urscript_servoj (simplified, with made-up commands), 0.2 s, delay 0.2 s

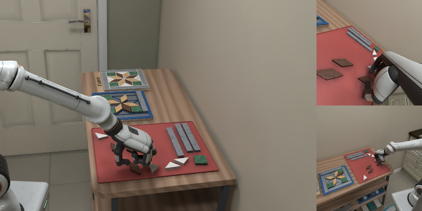R joints -24 -10 133 -24 25 19, 498 191 25, 0 0 -100, 97 23 0, 17, tips 25 39 155, 24 94 157, 9 61 105, -14 57 94, -30 55 85. Torso joints 378. Base. Camera 520 -858 891, 4 86 -50, 100 -1 6
servoj([-0.4192, -0.1795, 2.3184, -0.4201, 0.4412, 0.3312])
rq_move(223)
set_thumb([0.025, 0.039, 0.155])
set_index([0.024, 0.094, 0.157])
set_middle([0.009, 0.061, 0.105])
set_ring([-0.014, 0.057, 0.094])
set_little([-0.030, 0.055, 0.085])
set_torso([0.378])
set_base([0.000, 0.000, 0.0000])

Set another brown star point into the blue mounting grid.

servoj([-0.4215, -0.1755, 2.3205, -0.4309, 0.4365, 0.3463])
set_thumb([0.024, 0.039, 0.155])
set_little([-0.030, 0.056, 0.085])
